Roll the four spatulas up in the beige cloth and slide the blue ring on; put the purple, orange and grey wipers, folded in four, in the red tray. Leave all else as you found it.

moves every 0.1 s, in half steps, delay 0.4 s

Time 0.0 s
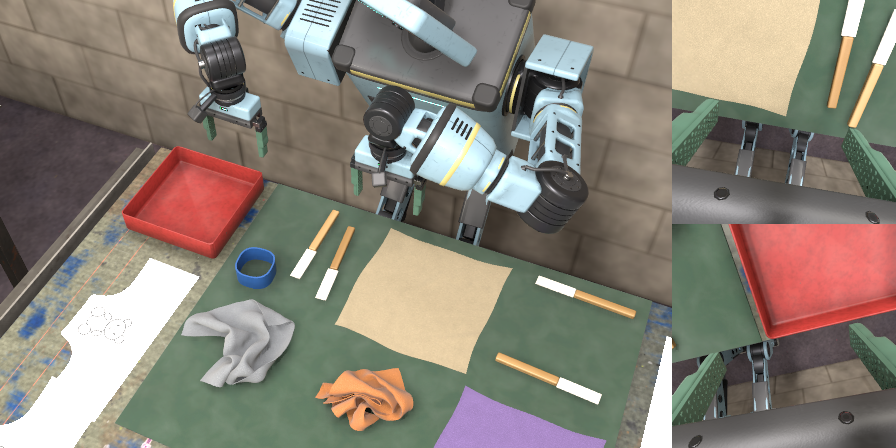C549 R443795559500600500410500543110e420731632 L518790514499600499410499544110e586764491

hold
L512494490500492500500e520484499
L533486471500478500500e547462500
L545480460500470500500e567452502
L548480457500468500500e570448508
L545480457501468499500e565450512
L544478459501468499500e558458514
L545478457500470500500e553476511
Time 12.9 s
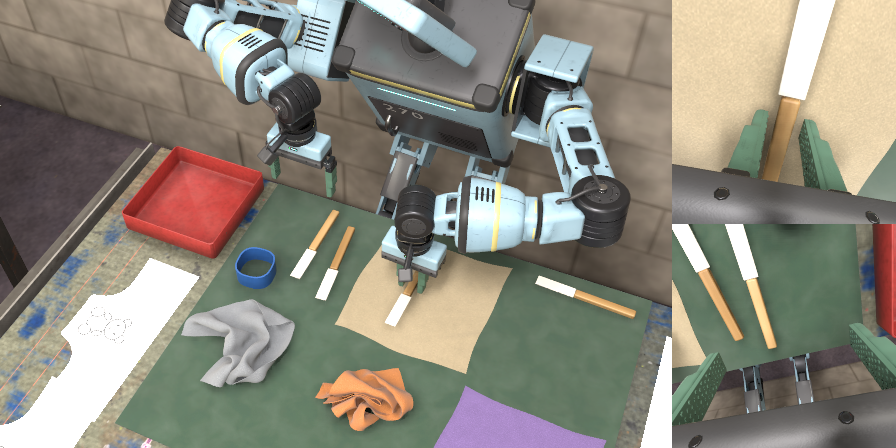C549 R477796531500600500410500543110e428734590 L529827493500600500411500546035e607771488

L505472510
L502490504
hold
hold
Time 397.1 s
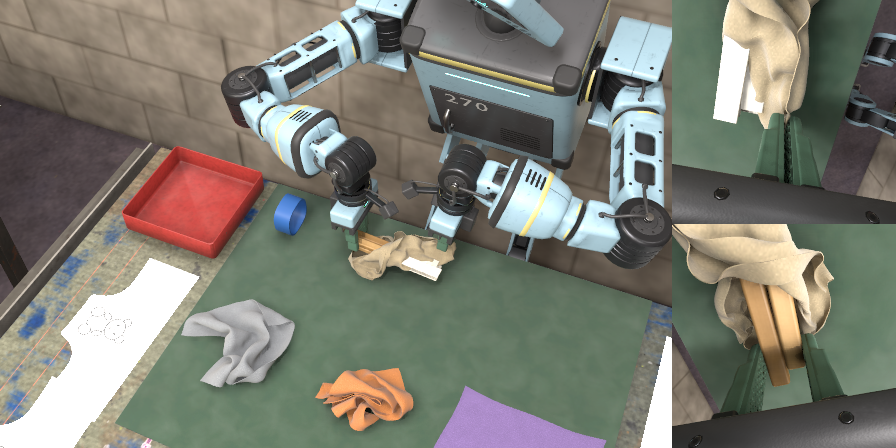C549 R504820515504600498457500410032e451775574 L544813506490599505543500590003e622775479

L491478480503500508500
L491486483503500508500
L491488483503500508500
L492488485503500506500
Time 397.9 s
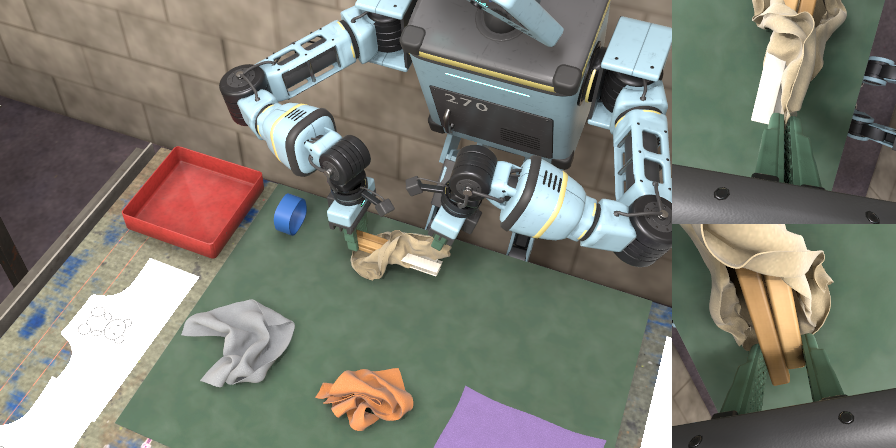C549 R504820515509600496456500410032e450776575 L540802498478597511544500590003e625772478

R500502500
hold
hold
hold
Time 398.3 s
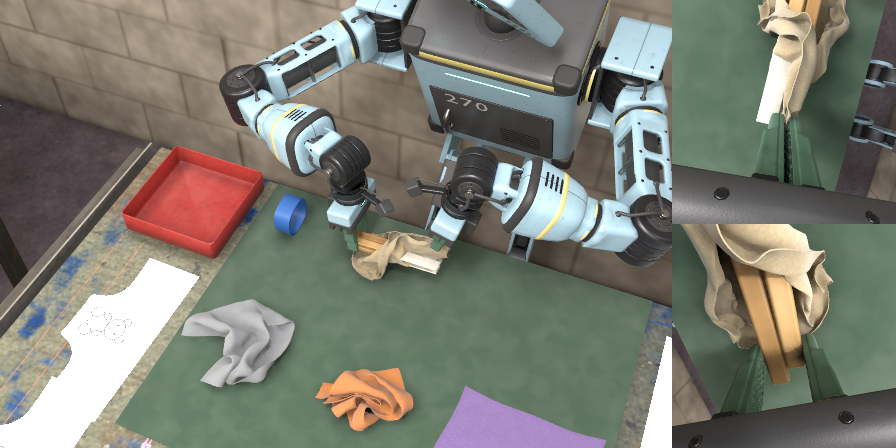C549 R504820515508600496456500410032e450776575 L540801497477597511544500590003e625772478

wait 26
L491502489
L484504476
L482506472
L485504475
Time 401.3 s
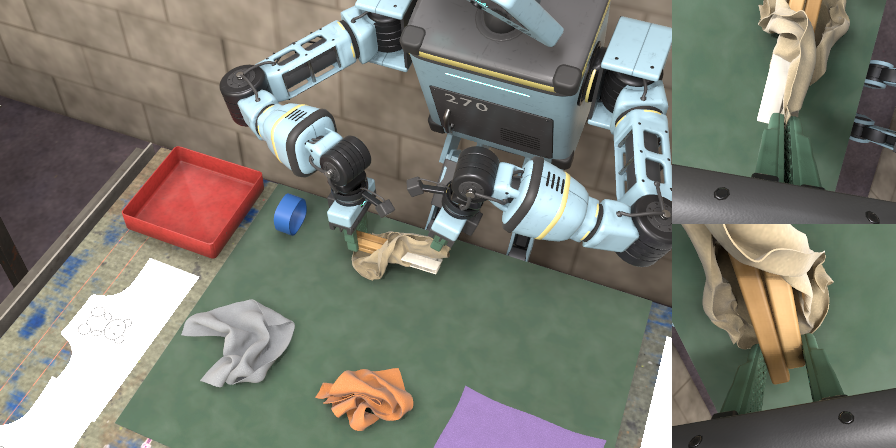C549 R504820515508600497456500410032e450776575 L540801496477597511544500590003e626772478

L491502483
hold
hold
hold
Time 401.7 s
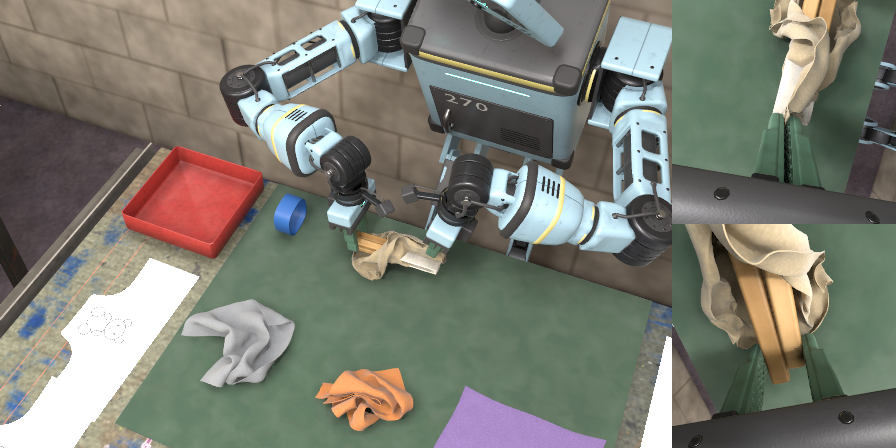C549 R504820514508600496456500410032e450776575 L537802493477597512544500590003e624772479

L493506490
L485512481
L482516478
L485514478e492496500
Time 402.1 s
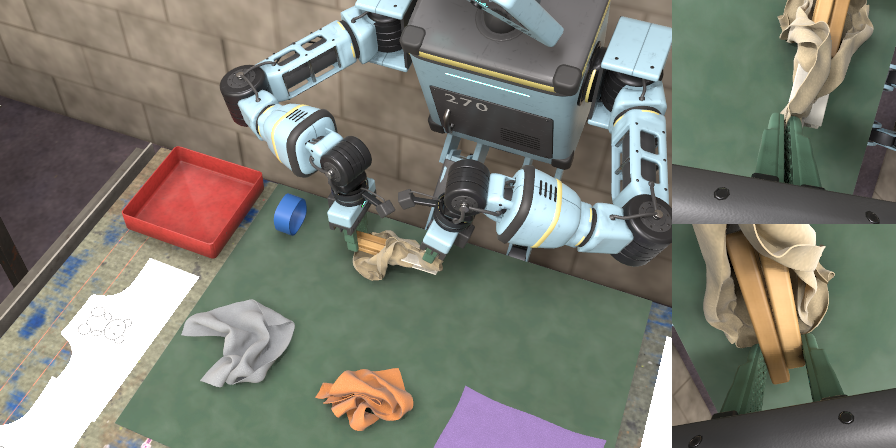C549 R504820515508600497456500410032e450776575 L536802491477597511544500590003e623772479

L491508486
hold
hold
hold
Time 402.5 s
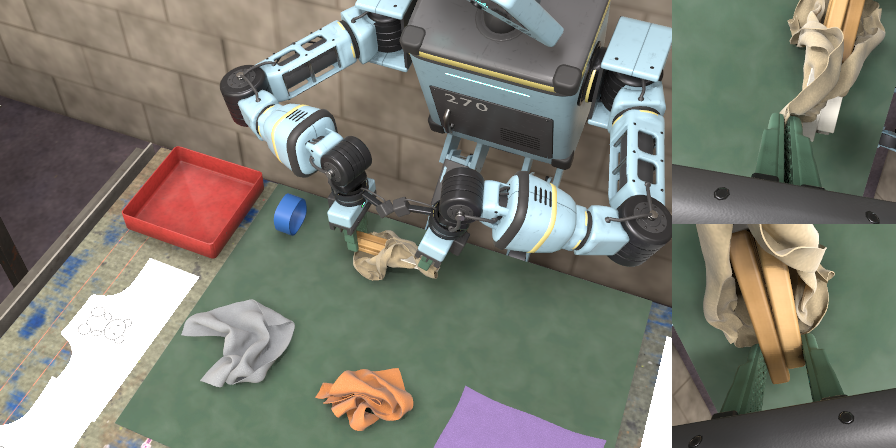C549 R504820515508600497456500410032e450776575 L533804487477597512544500590003e621773479

L494508492
L488516483
L487520479
L489518479
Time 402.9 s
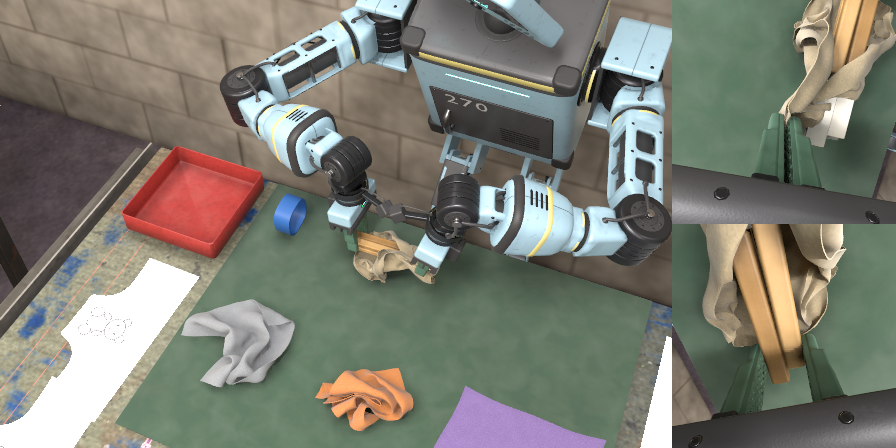C549 R504820515508600497456500410032e450776575 L532805486477597511544500590003e620772479

L493512488
hold
hold
L501498499
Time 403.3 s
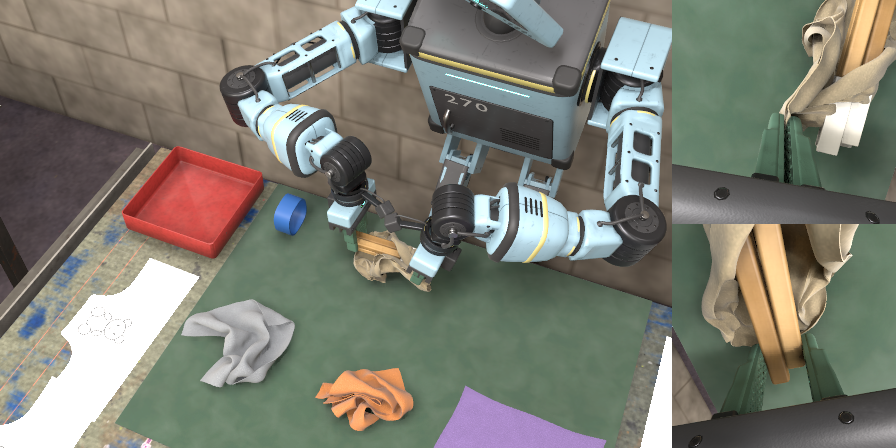C549 R504820514508600497456500410032e450776575 L530809482477597512544500590003e618774480

hold
hold
hold
hold
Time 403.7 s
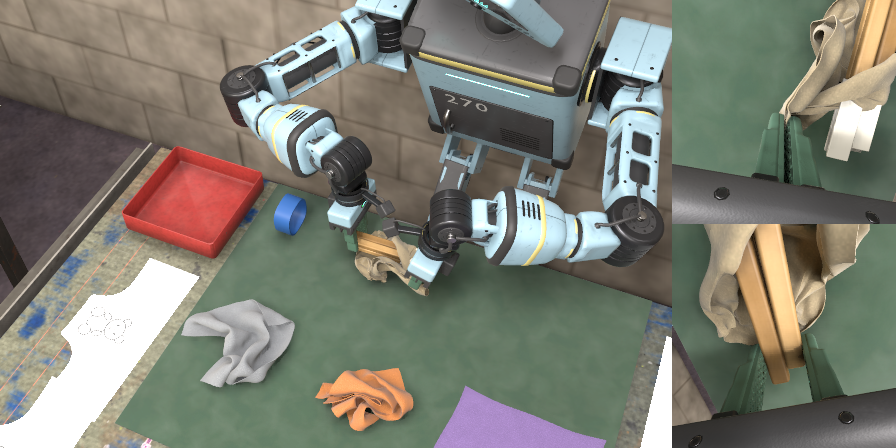C549 R504820515507600497456500410032e450776575 L529810481477597511544500590003e618774480

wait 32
L513496504499500499500
L529490508497500494500
L534488507496500493500
L531490507497500494500
L520494505498500496500
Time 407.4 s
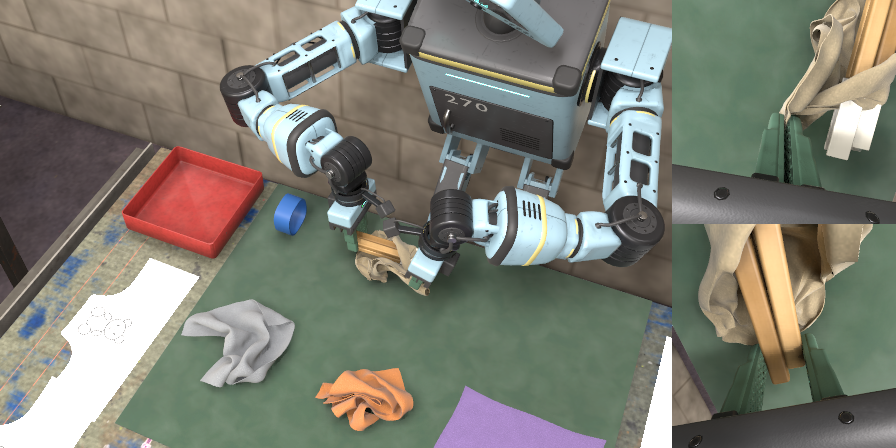C549 R504820515507600497456500410032e450776575 L530810481477597511544500590003e618774480

hold
hold
hold
L514500502
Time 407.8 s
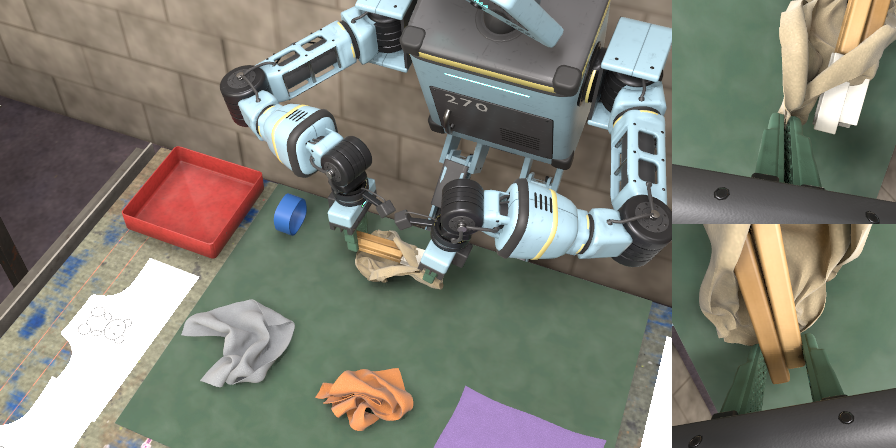C549 R504820515507600497456500410032e450776575 L536808483480598509544501590003e622773479

L527498503
L534498502
L533500500
L521500501
hold
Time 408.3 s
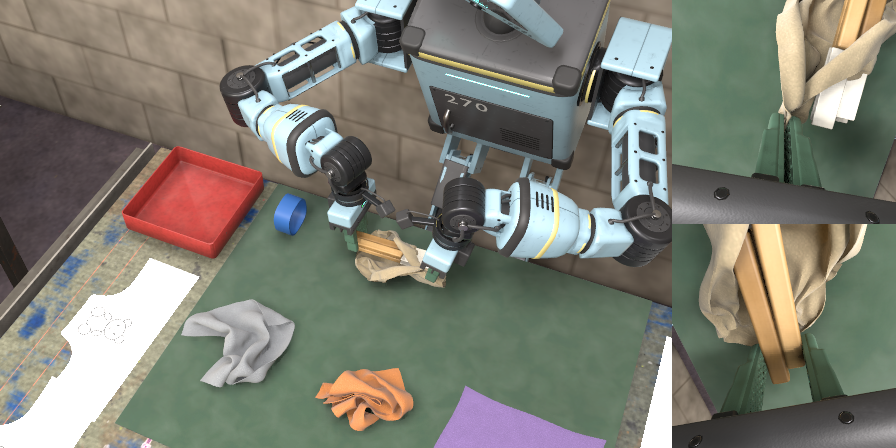C549 R504820515508600497456500410032e450776575 L538807484481598509544500590003e624773479

hold
hold
hold
hold
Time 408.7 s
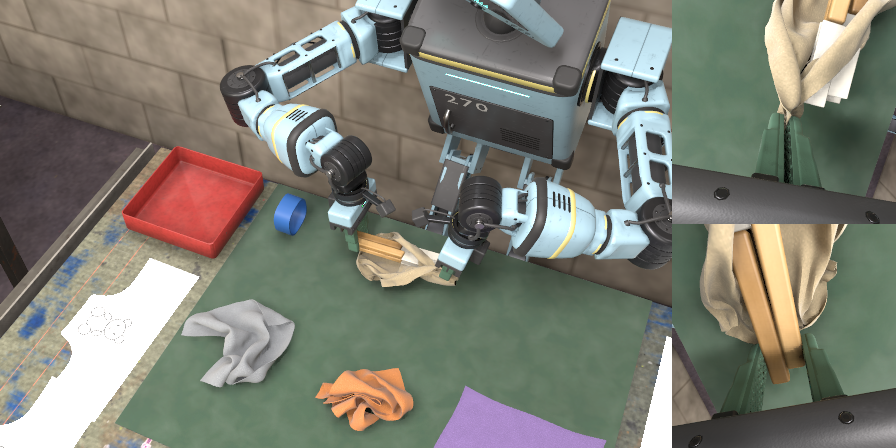C549 R505820514508600496456500410032e450776575 L544807484481598509544500590003e629774478

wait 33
L477502495501500501500
L452504493502500504500
L440506494502500507500
L442506495502498507500
L449510499503498506500
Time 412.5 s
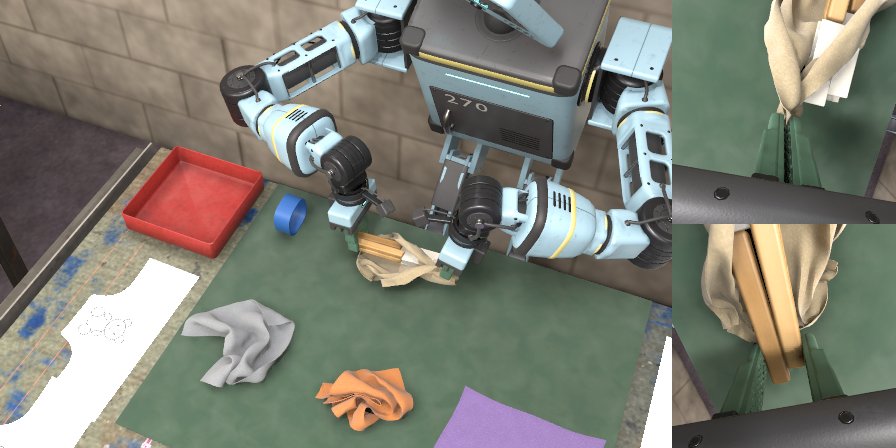C549 R505820514508600496456500410032e450776575 L544807485481598509544500590003e629774478

L455512499502500504500
L458514499500500506500e472498507
L459516500500500506500e471500508
L459514500502500504500
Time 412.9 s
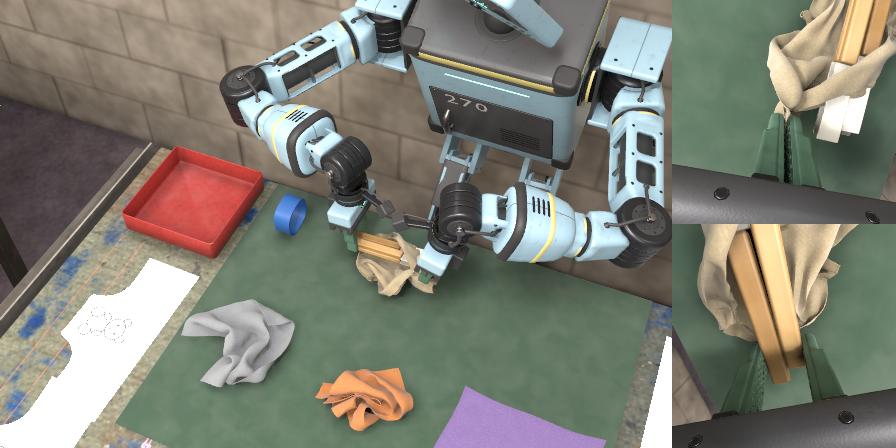C549 R504820515507600497456500410032e450776575 L534808483478597511544500590003e620775479

L460514499502500504500
L474510498
hold
L500500497499498501500
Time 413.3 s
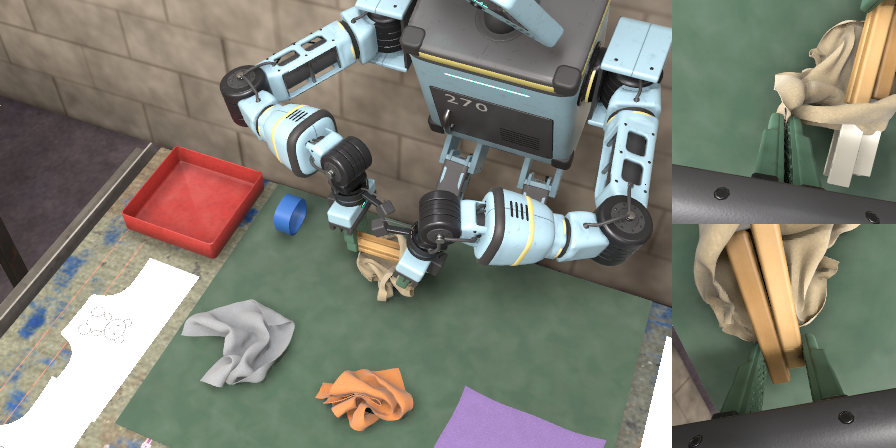C549 R504820515507600497456500410032e450776575 L522812483474596513544500590003e613775481

hold
hold
L496502496
L490506493
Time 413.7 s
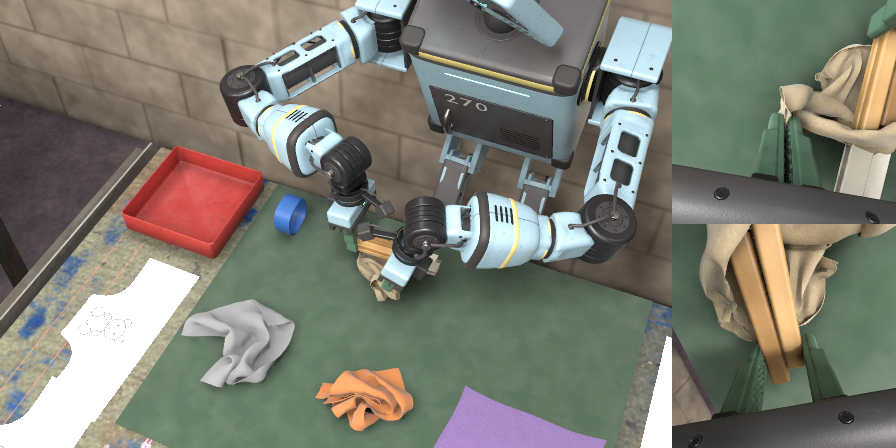C549 R504820515507600497456500410032e450776575 L517814483473595514544500590003e608776483

L486508492
L483508489
L487506491
hold
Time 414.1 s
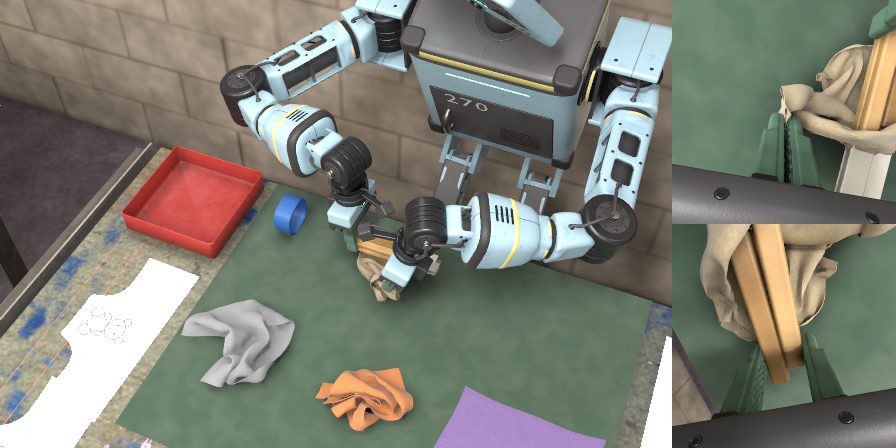C549 R504820514507600497456500410032e450776575 L517814483472595514544500590003e608776483

hold
hold
hold
hold
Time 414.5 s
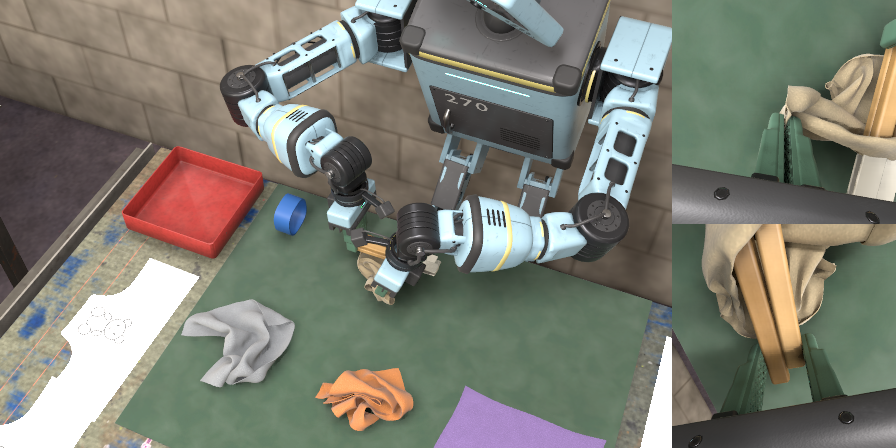C549 R504820514507600497455500411032e450776575 L514815482473595514544499590003e605776484

hold
hold
hold
hold
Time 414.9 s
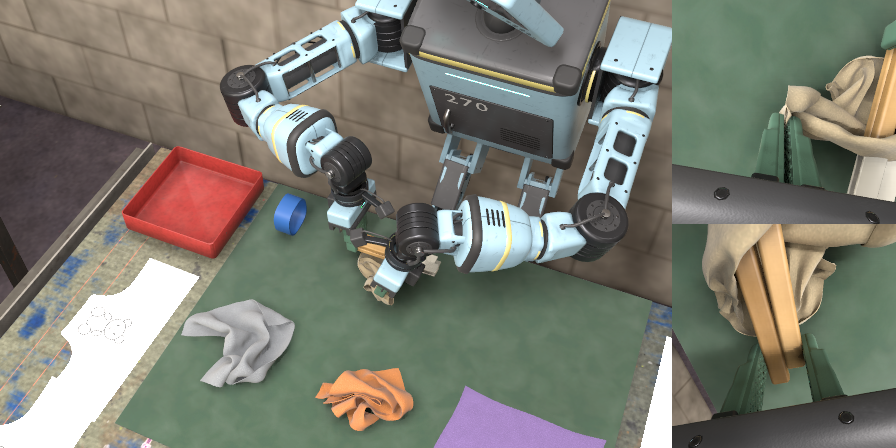C549 R504820514507600497455500411032e450776575 L514815482472595514544500590003e605776484

hold
hold
hold
hold
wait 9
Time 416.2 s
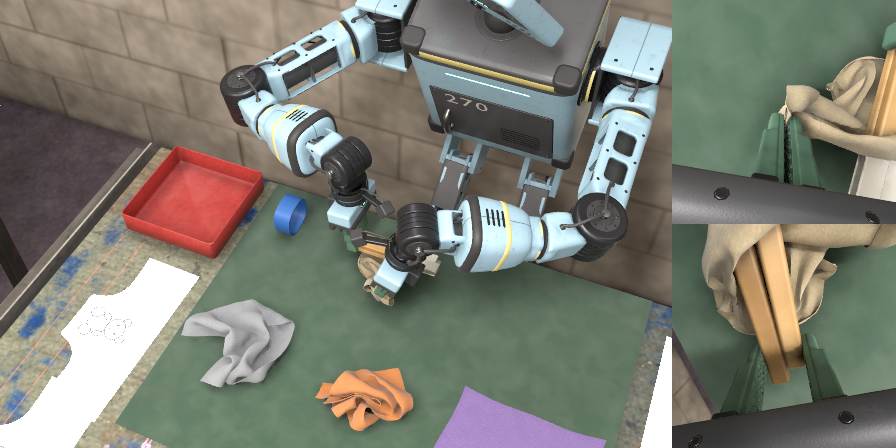C549 R504820514507600497455500410032e450776575 L514815481472595514544500590003e605776484

hold
hold
hold
hold
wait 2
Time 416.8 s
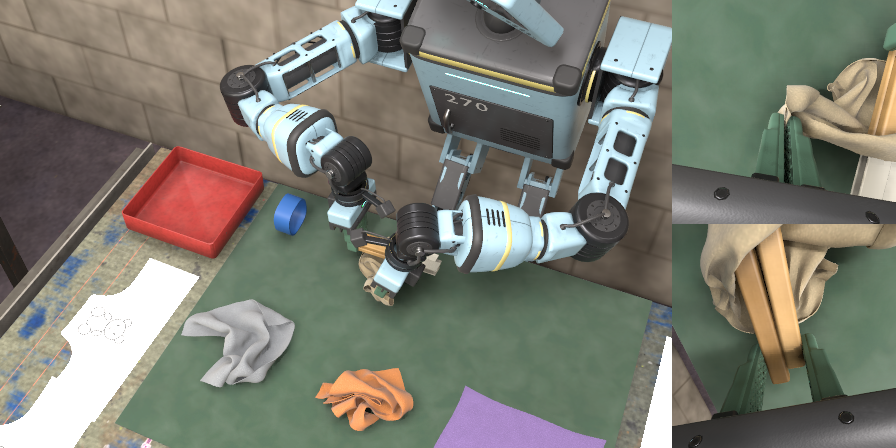C549 R504820515507600497456500410032e450776575 L514815481472595513543500590003e605776484

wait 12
L502496513
L508490527
L512488531
L512488531
L511488529
L509490528
L505494518
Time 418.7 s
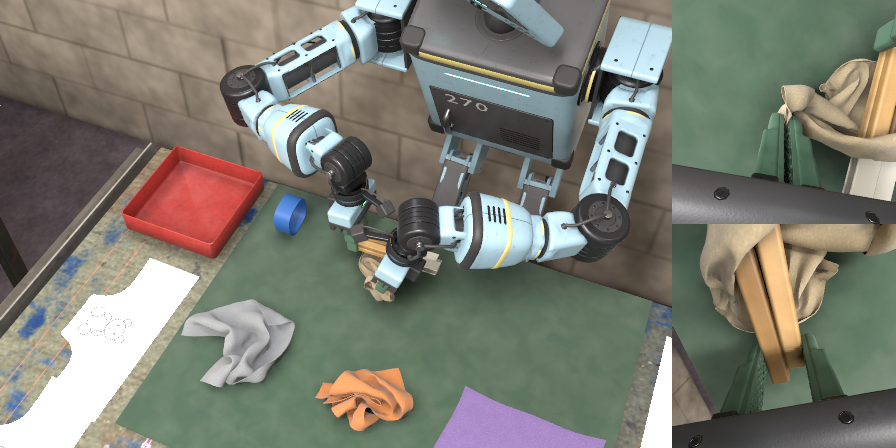C549 R504820515507600497456500410032e450776575 L514815483472595513543500590003e606777484

hold
hold
hold
L500500500500502500514
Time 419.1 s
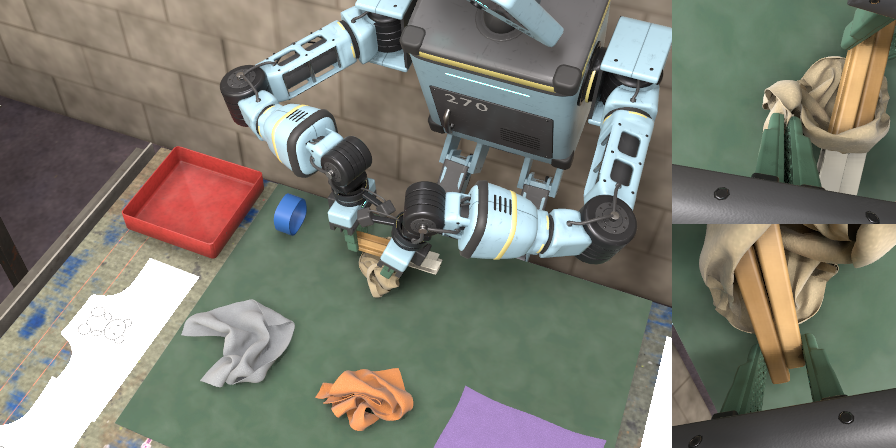C549 R504820515507600497457500410032e450776575 L517812491472595513543500590003e608777483

L500500500500500500510
hold
hold
L501500501500500500512
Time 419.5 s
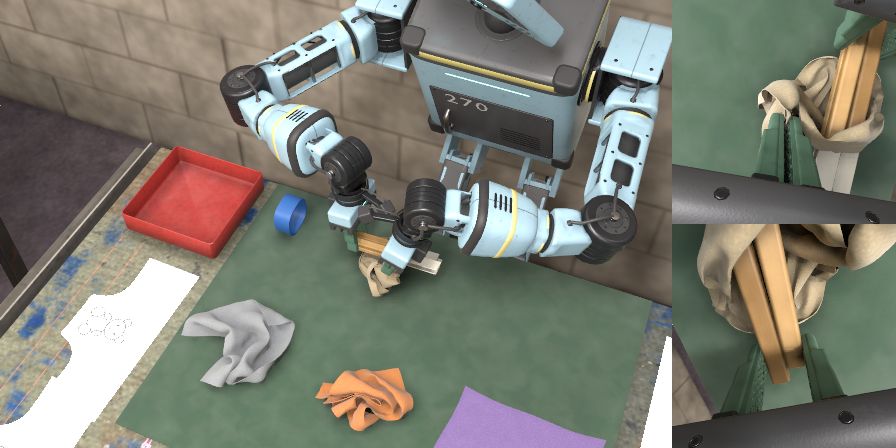C549 R504820515507600497457500410032e450776575 L517812491472595513543500590004e608777483

hold
L500500500
hold
L500494497500500500507
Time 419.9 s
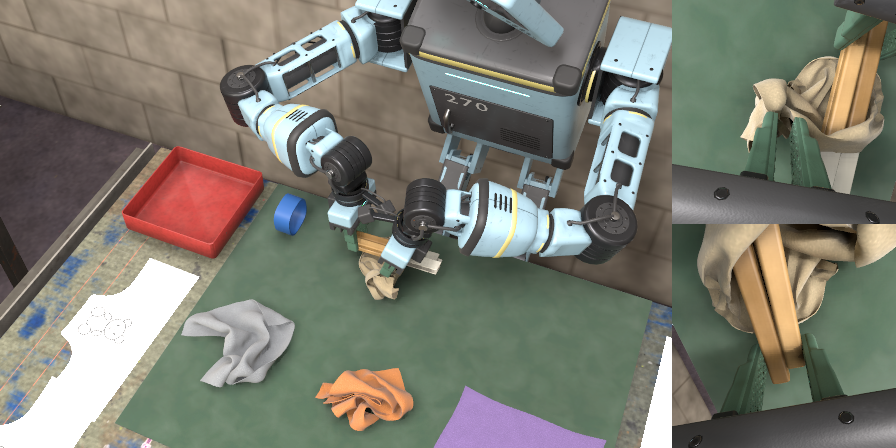C549 R504820515507600497457500410032e450776575 L517812491472595513543500590013e608777483

L507476487
L516460477500500500508
L519454471e514470491
L523456470e518470489
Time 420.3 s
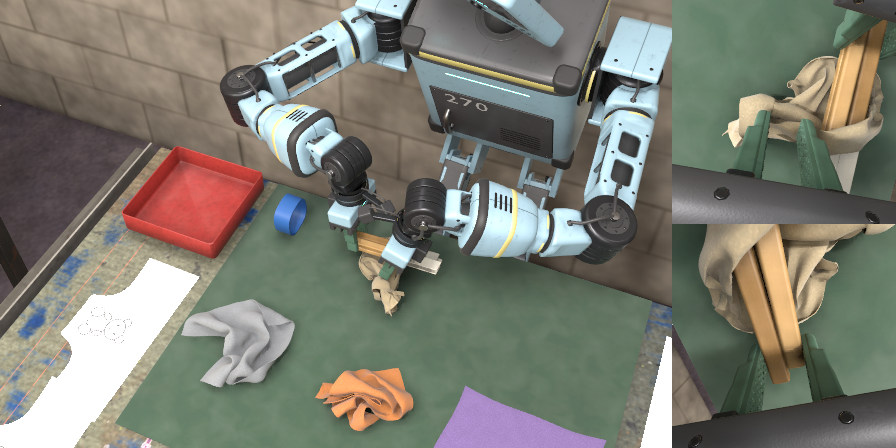C549 R504820515507600497457500410032e450776575 L517812491472595513543500590025e608777483

L543468466
L562480460
L572484458
L572486458
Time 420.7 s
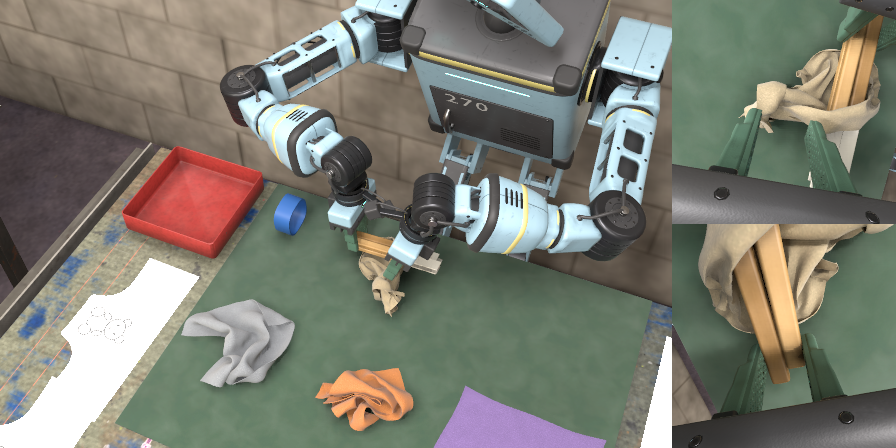C549 R504820515507600497457500410032e450776575 L520803486472595513543500590040e610772482

L569486458
L562488463
L536494479
L511498494
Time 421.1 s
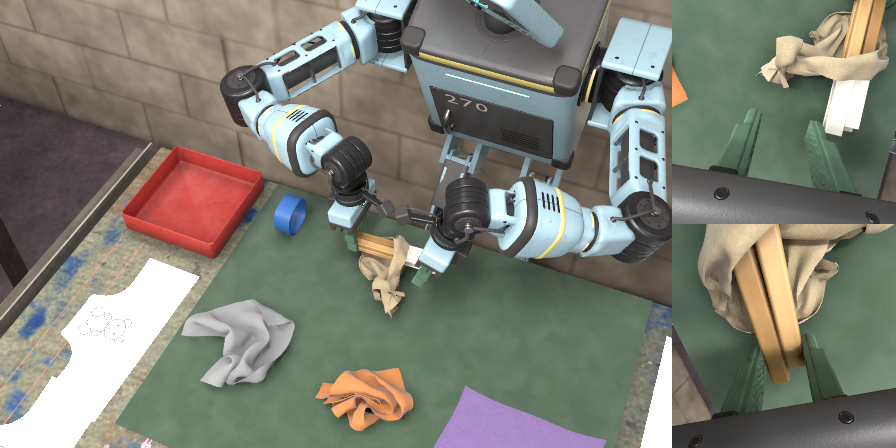C549 R504820515507600497457500410032e450776575 L534798477472595513543500590040e621770479

hold
hold
hold
R500480500
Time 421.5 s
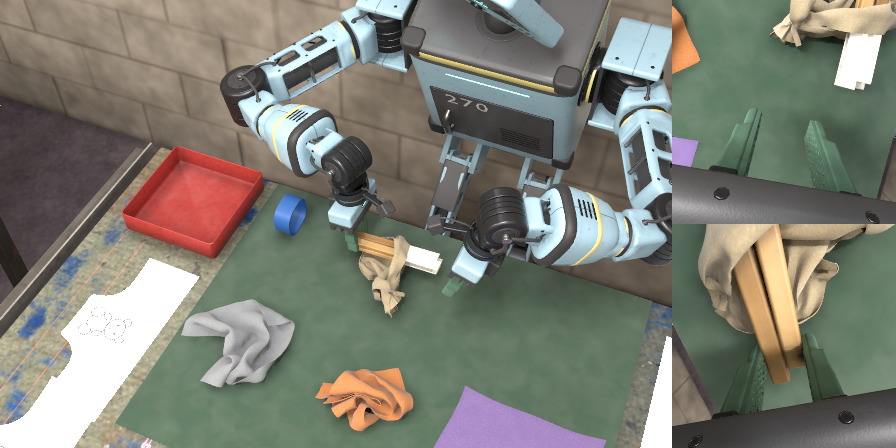C549 R504820515507600497457500410032e450776575 L545796471472595513543500590040e632770477

R500462500
R500458500
R500460500
R500458500
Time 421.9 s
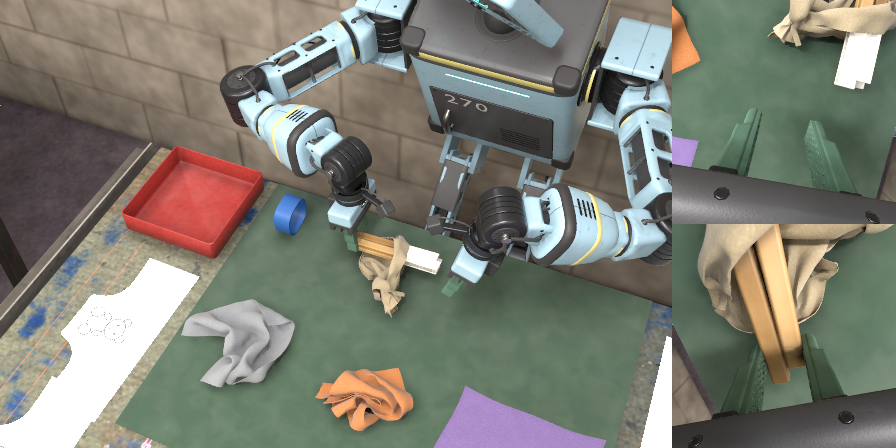C549 R504820515507600497457501410032e450776575 L545796471472595513543500590040e632770477

R500458500
R500458500e499474499
R500460500
R500476500
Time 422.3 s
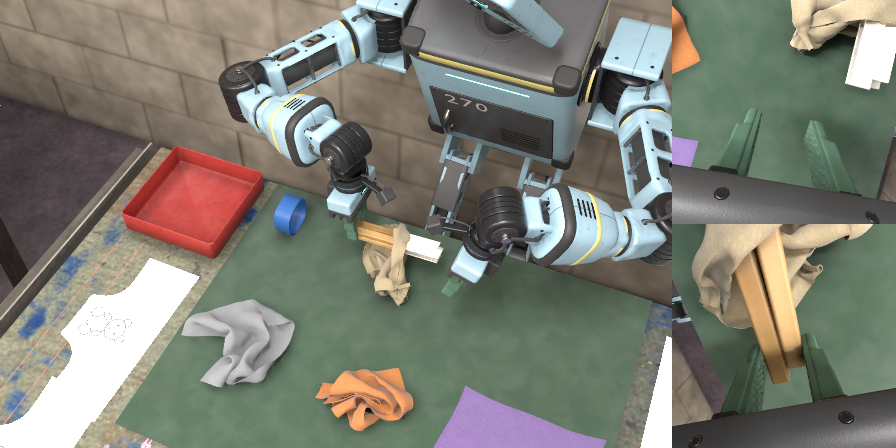C549 R504810515507600497457500410032e450772574 L545796471472595513543500590040e632770477

R500492500
hold
hold
hold
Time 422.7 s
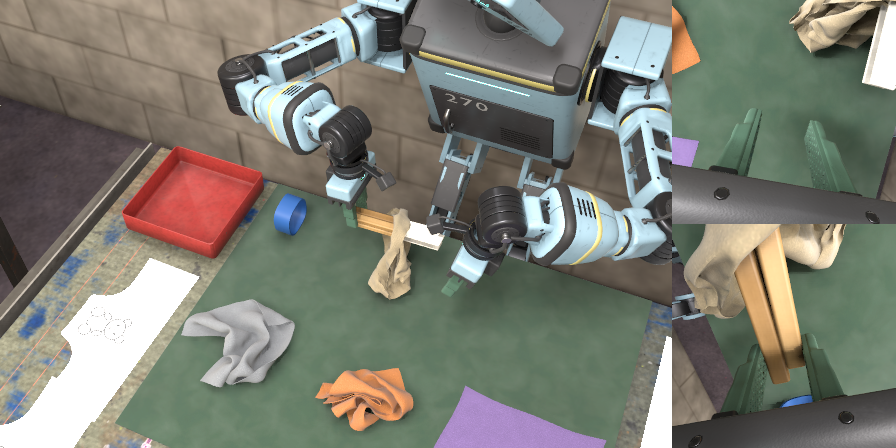C549 R504802515507600497456500410032e450767573 L545796471472595513543500590040e632770478

hold
hold
hold
hold
